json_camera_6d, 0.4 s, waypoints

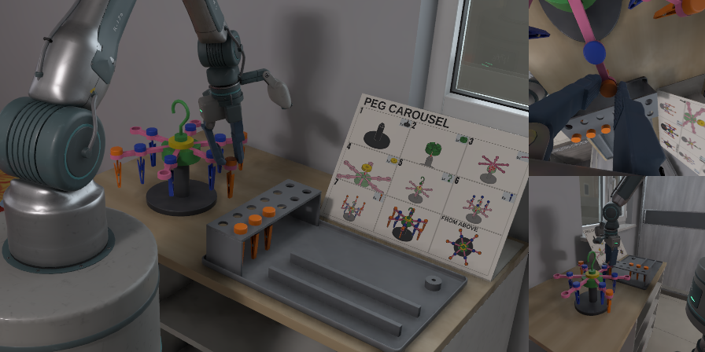R -63 -43 1631, 12 89 45, 94 -25 24, 26. Base. Camera 835, 3 -90 -44
{"arm": {"position": [-0.063, -0.043, 1.631], "rotation": [-0.325, -0.394, 0.860, 0.939, -0.247, 0.241], "gripper": 0.026}, "base": [0.000, 0.000, 0.000]}

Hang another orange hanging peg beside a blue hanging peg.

{"arm": {"position": [-0.061, -0.056, 1.625], "rotation": [-0.325, -0.394, 0.859, 0.938, -0.248, 0.241], "gripper": 0.033}, "base": [0.000, 0.000, 0.000]}
